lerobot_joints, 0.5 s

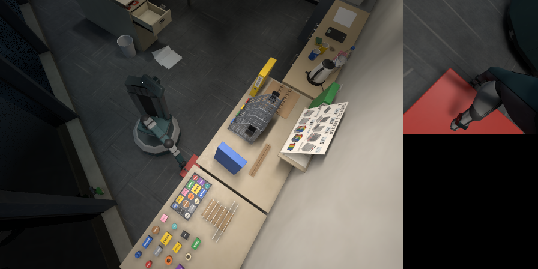R joints -57 82 77 23 170, 356 439 72, 22 53 -82, -32 -76 -57, 86, tips 16 -8 124, 22 92 128, 4 94 126. Torso joints 135. Base. Camera 732 667 2286, -36 -5 -93, -22 98 3
{"j1.pos": -57.0, "j2.pos": 82.3, "j3.pos": 76.6, "j4.pos": 23.4, "j5.pos": 170.0, "grip.pos": 90, "thumb_x.pos": 15.9, "thumb_y.pos": -7.7, "thumb_z.pos": 124.0, "index_x.pos": 22.4, "index_y.pos": 92.4, "index_z.pos": 128.0, "middle_x.pos": 4.4, "middle_y.pos": 94.0, "middle_z.pos": 125.9, "t1.pos": 134.5, "forward.pos": 0.0, "left.pos": 0.0, "turn_left.pos": 0.0}

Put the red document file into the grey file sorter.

{"j1.pos": -57.0, "j2.pos": 82.3, "j3.pos": 76.6, "j4.pos": 23.3, "j5.pos": 170.0, "grip.pos": 68, "thumb_x.pos": 21.1, "thumb_y.pos": 39.1, "thumb_z.pos": 124.4, "index_x.pos": 23.9, "index_y.pos": 111.2, "index_z.pos": 122.3, "middle_x.pos": 4.3, "middle_y.pos": 124.3, "middle_z.pos": 119.5, "t1.pos": 134.6, "forward.pos": -0.1, "left.pos": 0.0, "turn_left.pos": 0.0}
